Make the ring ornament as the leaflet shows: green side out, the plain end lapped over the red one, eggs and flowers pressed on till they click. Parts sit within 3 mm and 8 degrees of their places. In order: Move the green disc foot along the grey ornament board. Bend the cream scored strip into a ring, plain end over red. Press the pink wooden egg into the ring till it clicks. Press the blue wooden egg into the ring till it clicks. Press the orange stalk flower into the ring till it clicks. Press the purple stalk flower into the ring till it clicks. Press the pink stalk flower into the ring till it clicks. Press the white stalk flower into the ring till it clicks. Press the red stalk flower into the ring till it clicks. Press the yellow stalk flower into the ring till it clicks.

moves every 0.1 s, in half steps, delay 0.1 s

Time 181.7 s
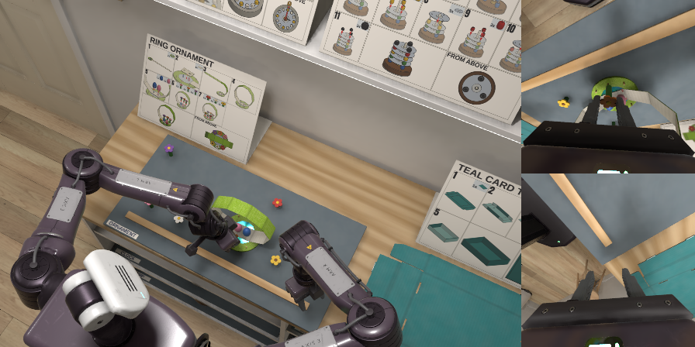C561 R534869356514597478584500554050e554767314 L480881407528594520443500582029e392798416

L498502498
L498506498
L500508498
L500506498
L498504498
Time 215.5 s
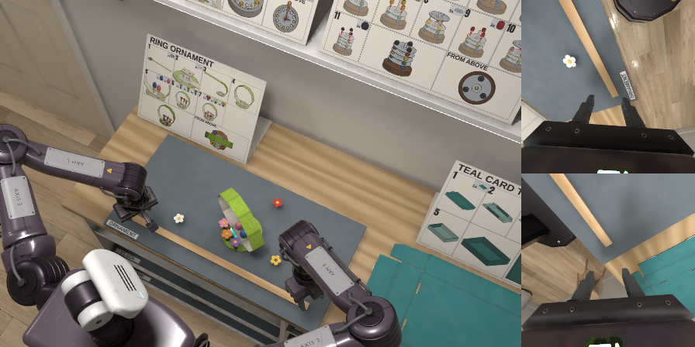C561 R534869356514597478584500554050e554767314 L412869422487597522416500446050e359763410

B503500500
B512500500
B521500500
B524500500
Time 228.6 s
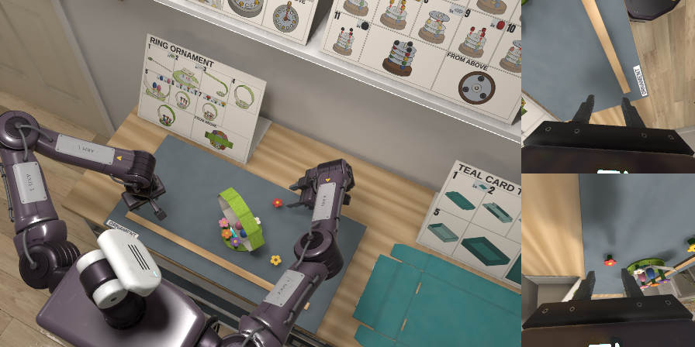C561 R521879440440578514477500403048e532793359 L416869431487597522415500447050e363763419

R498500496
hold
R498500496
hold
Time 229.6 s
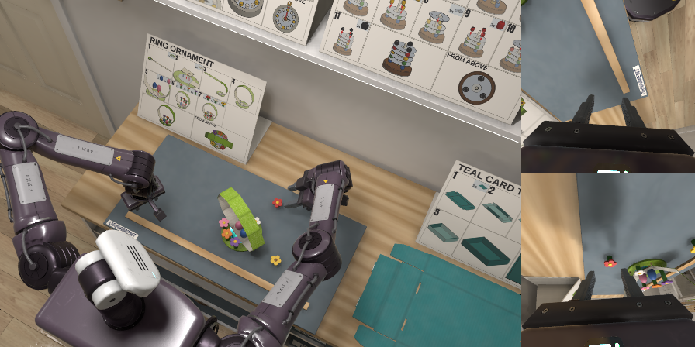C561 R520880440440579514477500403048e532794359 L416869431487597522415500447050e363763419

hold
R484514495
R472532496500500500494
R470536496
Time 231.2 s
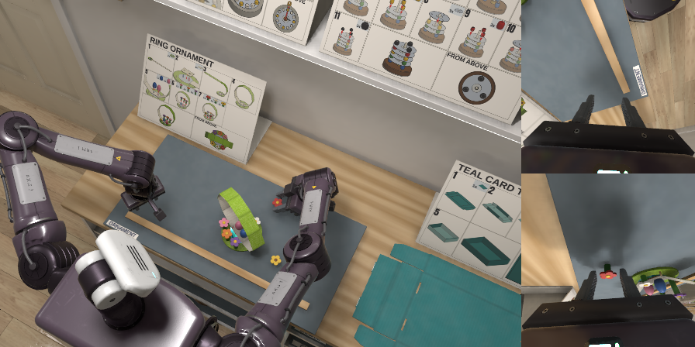C561 R512891440440579514477500403042e526801361 L416869431487597522416500447050e363763419

hold
R498498494502500500467
hold
R500494494
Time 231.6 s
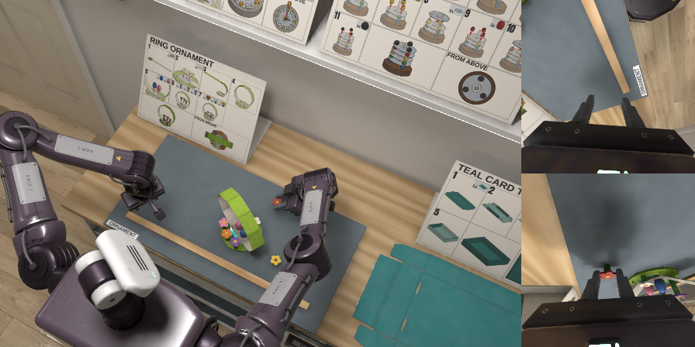C561 R512891440440579514477500403029e527801361 L416869431487597522415500447050e363763419

R500482494
R498468496
R498448496
R495438490498502500500
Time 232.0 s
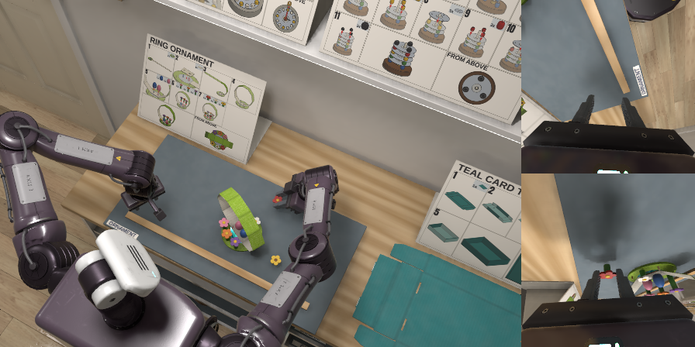C561 R512886440440579514477500403029e529798360 L416869431487597522416500447050e363763419

R472444478498510500500
R444454466500518502500e567512437
R431466459500522500500e559538430
R419492452500526500500e547540435
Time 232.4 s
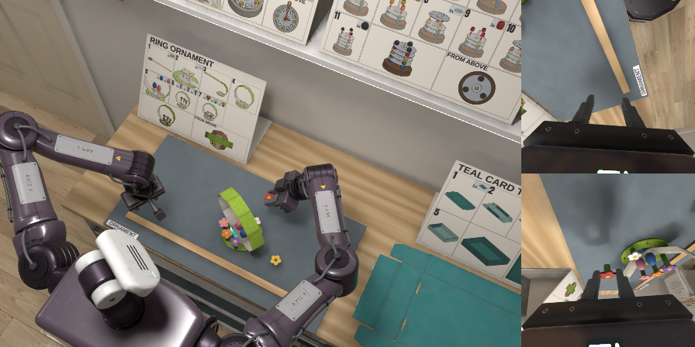C561 R502875435443579521465500406029e545797347 L416869430487597522416500447050e363763418

R423514460502524502500e527536454
R449530478e503532484
R474542494e485528507
R484546499500500500500
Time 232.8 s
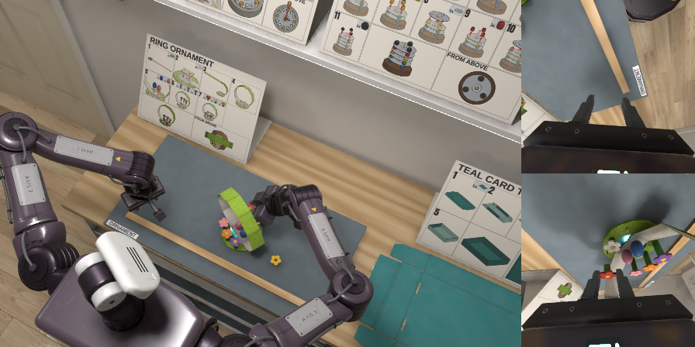C561 R490881429445579528456500410029e547803341 L416869430487597522416501447050e363763418

R486536497
R492518495
R498502496
hold
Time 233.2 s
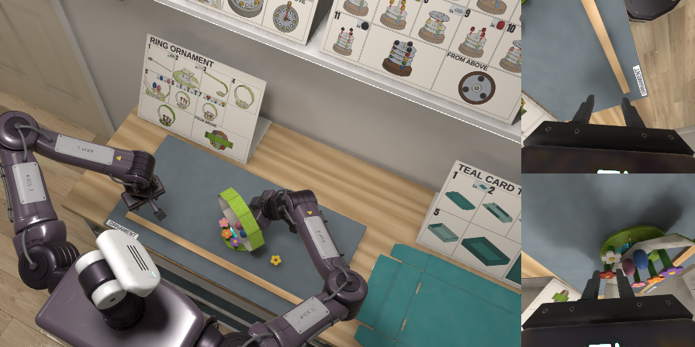C561 R488886430445579528455500410029e546806341 L416869431487597522415500447050e363763419

R500498498
hold
hold
hold
hold
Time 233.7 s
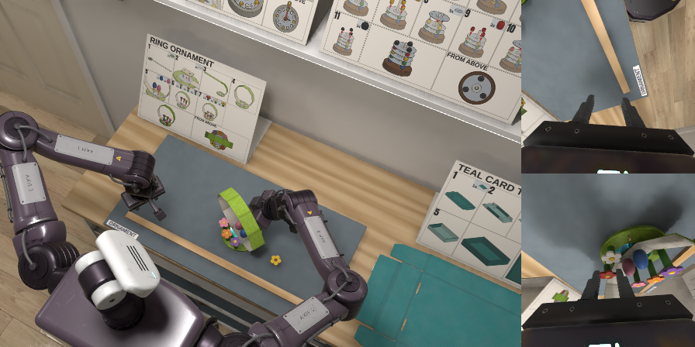C561 R488886430445579528456500410029e546806341 L416869431487597522416500447050e363763419

hold
hold
hold
R500500500
hold
R500498498
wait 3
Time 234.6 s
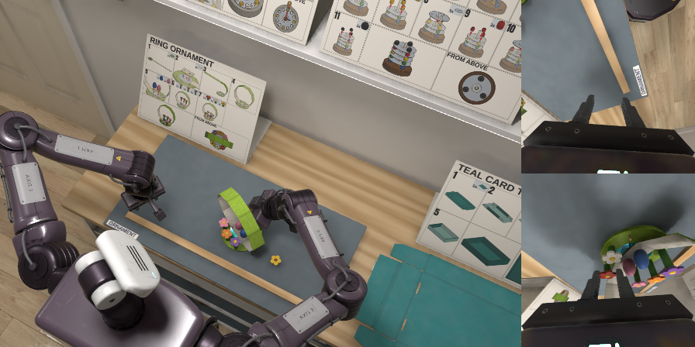C561 R488886430445579528456500410029e546806342 L416869431487597522416500447050e363763419

R502502498
R502504498
R500504498
R500504498
hold
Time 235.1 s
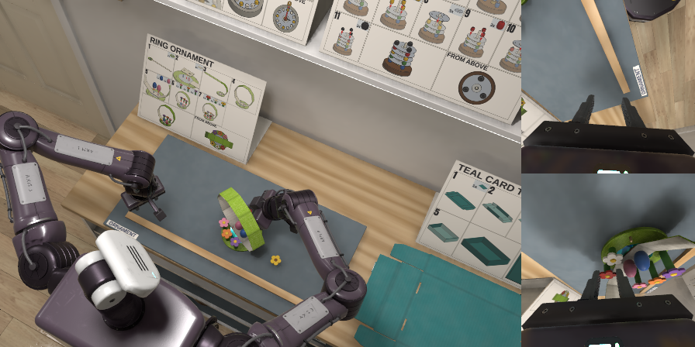C561 R489887430445579528456500410029e546806342 L416869431487597522416500447050e363763419

R500500498
R500502498
hold
R500506496
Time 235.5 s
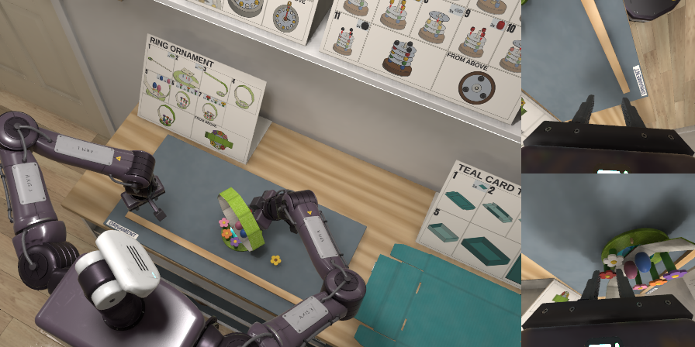C561 R489887430445579528456500410029e545807342 L416869431487597522416500447050e363763419

R500508498
R500508498
R500506498
hold
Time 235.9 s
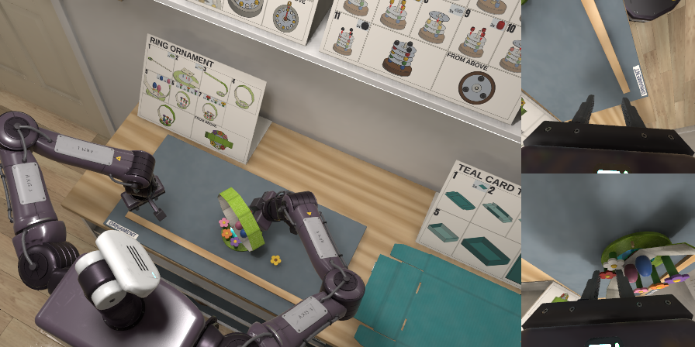C561 R489889430445579528456500410029e545807342 L416869431487597522416500447050e363763419

R500504498
hold
hold
R500500498
R502496498500504500500
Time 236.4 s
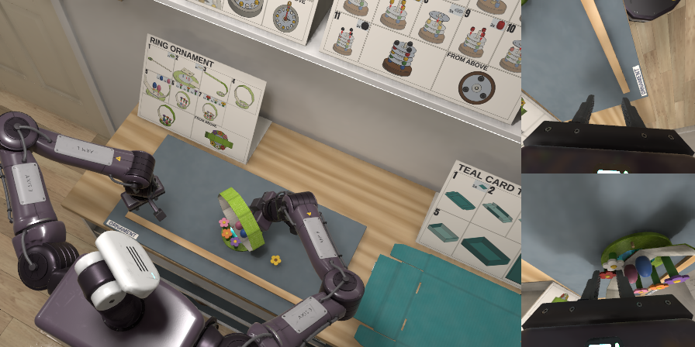C561 R489889430445579528456500410029e545808342 L416869430487597522415500447050e363763419

R508494497500516500500
R513494493502530500500
R517496487502542500500
R519496487502548500500
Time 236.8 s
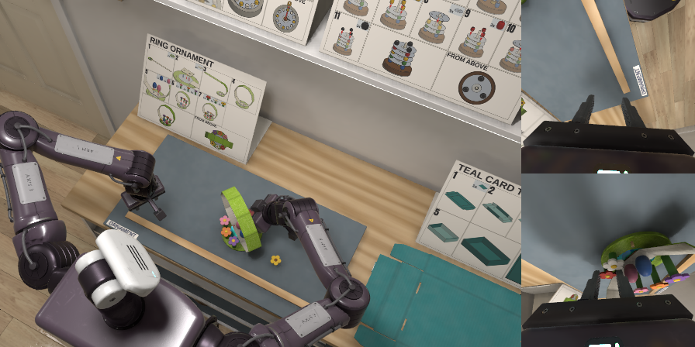C561 R491889429450579536442500419029e547809338 L416869431487597522415500447050e363763419

R519498485502552500500
R519498483500556500500e513516459
R517500481500558500500e511512465
R516498479502560500500
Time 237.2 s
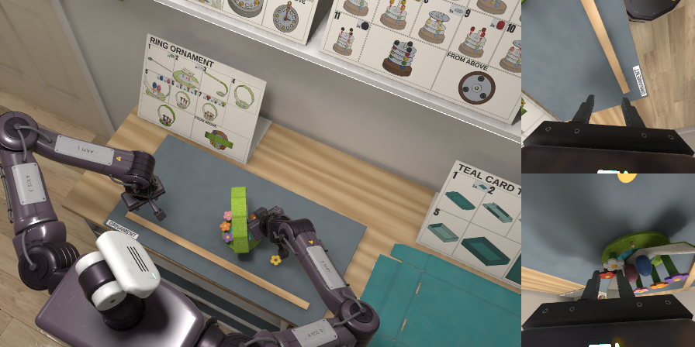C561 R495889426469579553414500449029e552813326 L416869430487597522416500446050e363763419

R514498475500560500500
R512498473500560500500
R508500473500558500500
R504500474500556500500
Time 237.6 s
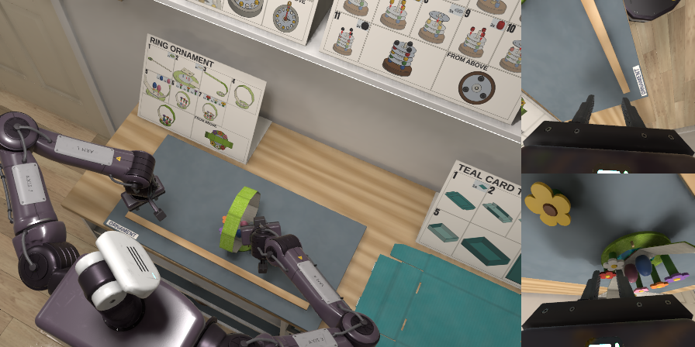C561 R498889421496579562400500493029e552817320 L416869430487597522416500447050e363763418

R502498476500554500500
R500498476500550500500e471534514
R498500478500544498500
R497502482500536498500
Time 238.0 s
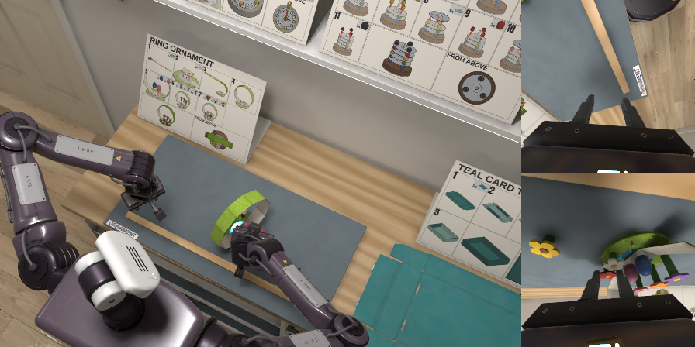C561 R499888416520579559405500532029e547825321 L416869431487597522416500447050e363763419

R499502488500522500500
hold
hold
hold
hold
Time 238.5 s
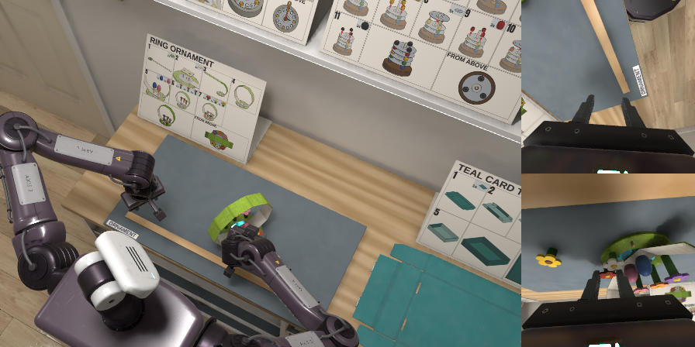C561 R498889414527579555410500544029e542830321 L416869431487597522416500447050e363763419

R500500498500500498515
R500500498500500498506
hold
hold
R497490492
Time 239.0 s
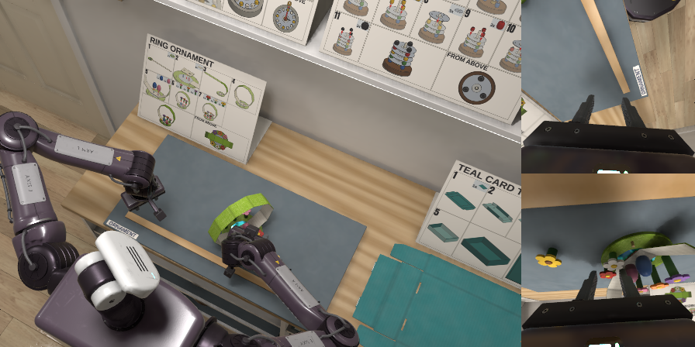C561 R498889414528578555410500544044e542830321 L416869431487597522415500447050e363763419

R491474481
R490456467500494500513
R495442458500480500500
R511446459500462500500
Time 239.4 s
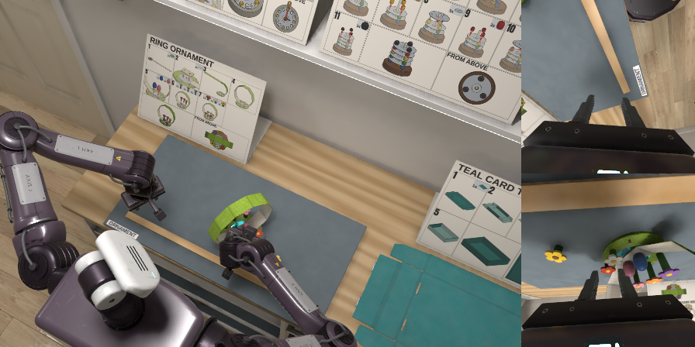C561 R497884410527579556410500543035e541833317 L416869431487597522416500447050e363763419

R529462466500444500500
R540476473500434500500
R544482475500430500500
R542486473500430500500
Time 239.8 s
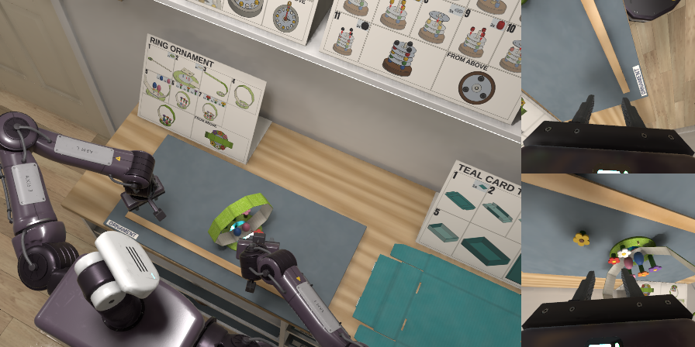C561 R502875403504579562400501506048e553820303 L416869430487597522416500447050e363763419

R540490471500430502500
R542496471500430502500
R542502469500430500500
R544510467500430500500
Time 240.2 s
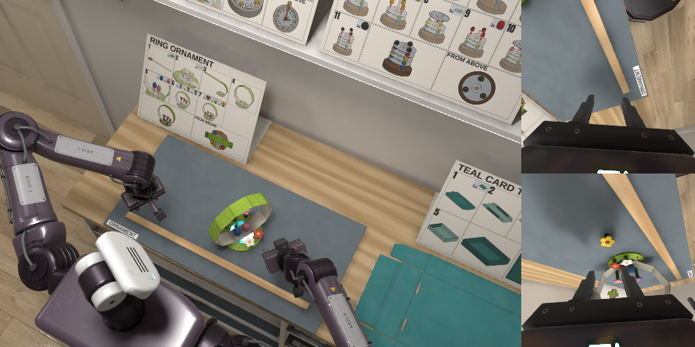C561 R511873397472579555411500454048e559807290 L416869430487597522416500447050e363763419

R544516467500430500500
R530522476500444500500
R503528492500468500500
R488526501500488500500
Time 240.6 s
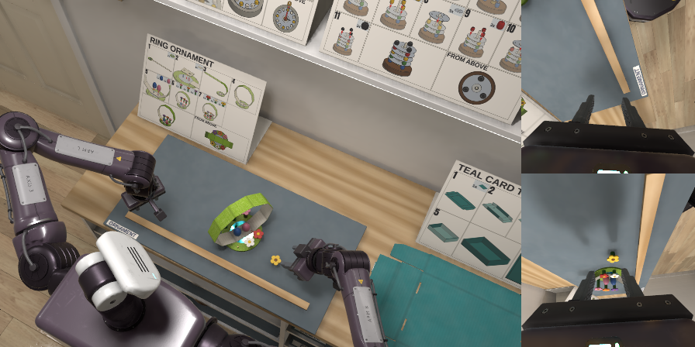C561 R520877391449579535444500417048e560805293 L416869430487597522415500447050e363763419

hold
hold
R498498500500500500500
R500500500
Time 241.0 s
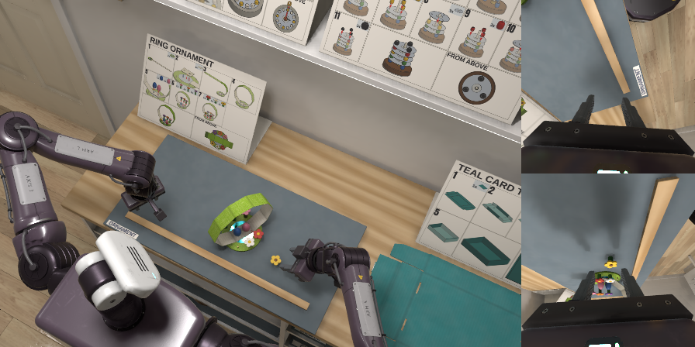C561 R518880391447579532448500414048e560807296 L416869430487597522415500447050e363763419

hold
hold
R498498498
hold
hold
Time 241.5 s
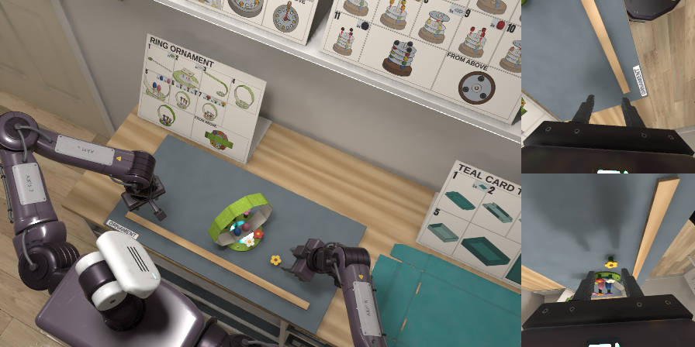C561 R519881391447579532449500414048e560807296 L416869430487597522416500447050e363763419

hold
R498498500
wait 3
R482514501500506498500e500502504
R466530502500512498494
R466534504500510500500
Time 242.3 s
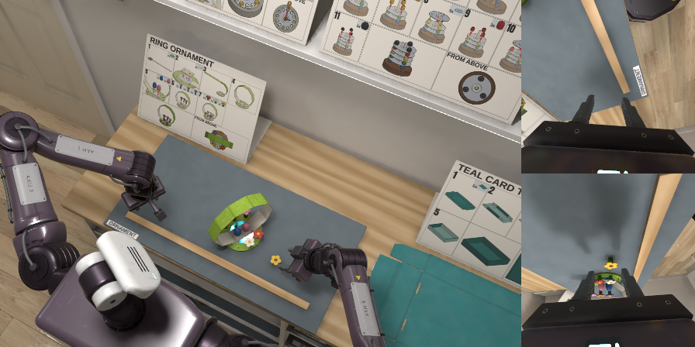C561 R516883391449579533446500416048e560807296 L416869430487597522415500447050e363763419

R473530506
R479528511500502500504
R483526511
R490514505
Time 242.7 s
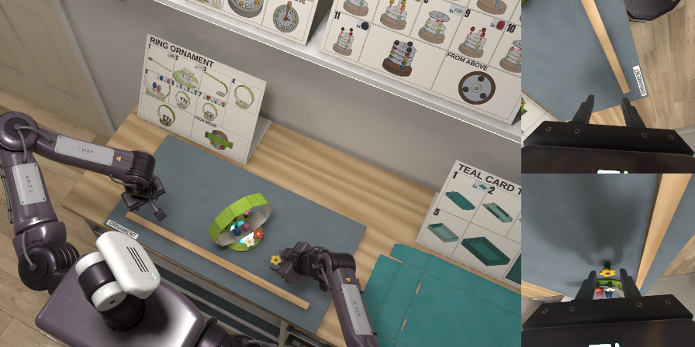C561 R510891394450579535443500418042e558812299 L416869430487597522416500447050e363763419

hold
hold
hold
hold
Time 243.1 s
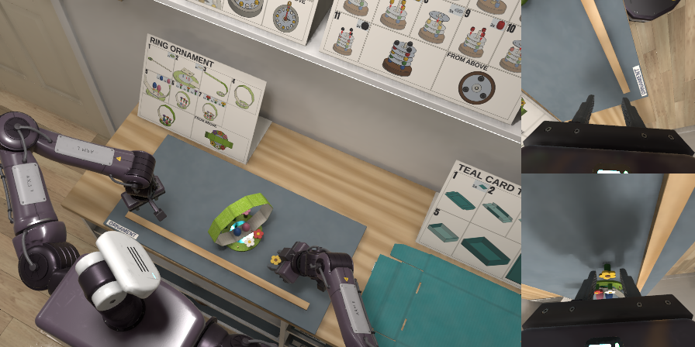C561 R510891394450579535443500418042e558812299 L416869430487597522415500447050e363763419

hold
R498498500500500500460
R498498500500500500460
R500498498500500500460
hold
R498498498500500500470
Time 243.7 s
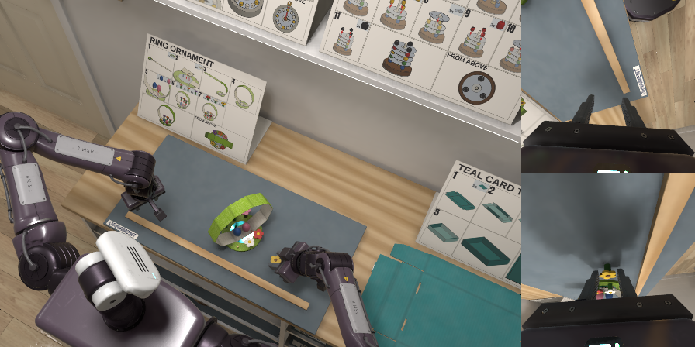C561 R510891394450579535443500418030e558812299 L416869430487597522416500447050e363763419

hold
R498490500
R500474500
R498454498
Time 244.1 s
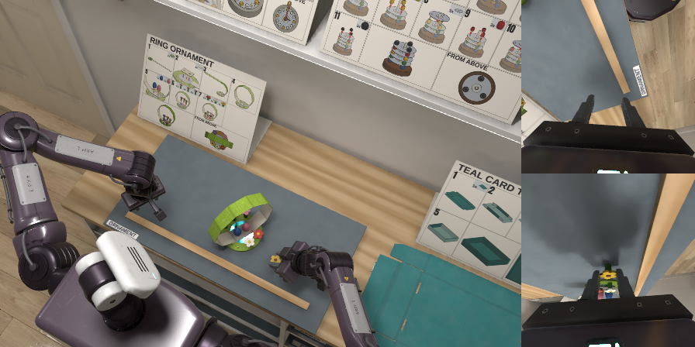C561 R510890394450579535443500418029e558812299 L416869430487597522416500447050e363763419

R496432498500498500500
R469430508500482500500
R428444525500454500500
R399468535500434500500
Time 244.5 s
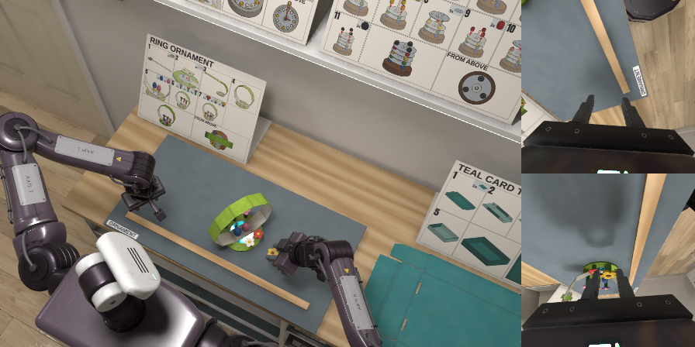C561 R505876395446579530451500413029e559809300 L416869430487597522416500447050e363763419

R391492538500430500500
R414516530500446500500
R449534516500472500500
R475546506
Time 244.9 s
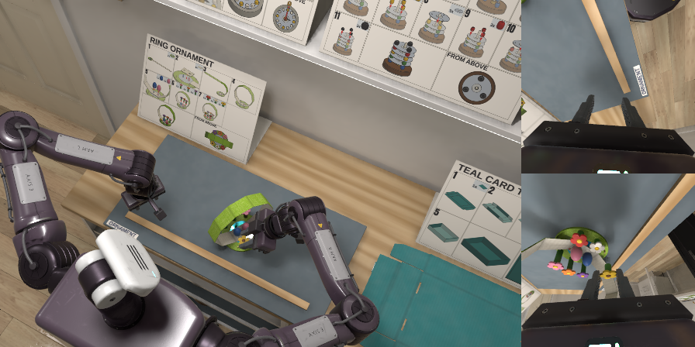C561 R485877403438579504494500400029e551811329 L416869431487597522416500447050e363763419

R484550505e482514521
R490538503
R496516504
hold
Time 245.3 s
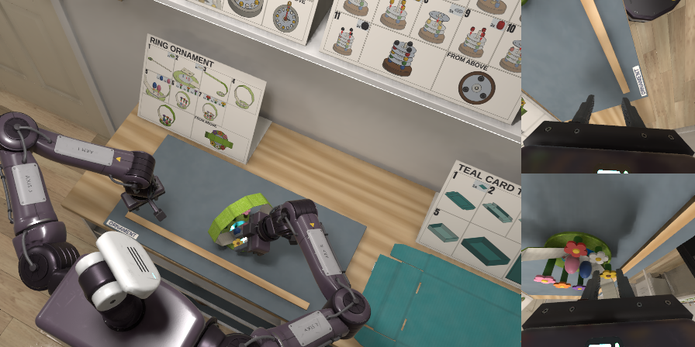C561 R482886404438579503495500400029e547814333 L416869430487597522416500447050e363763418

hold
hold
hold
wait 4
R498500498
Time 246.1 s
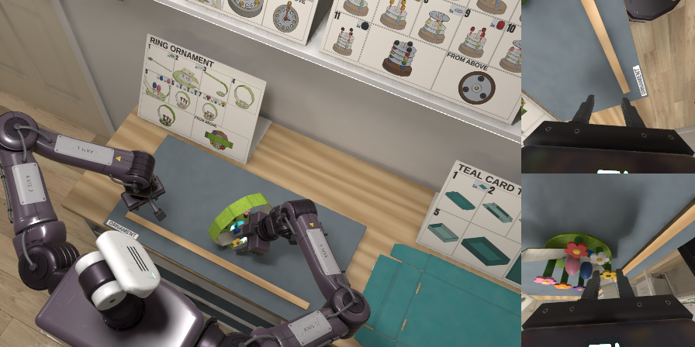C561 R482886405438579503495500400029e547815333 L416869431487597522416500447050e363763418

R496502498
hold
R498502498
R500504498
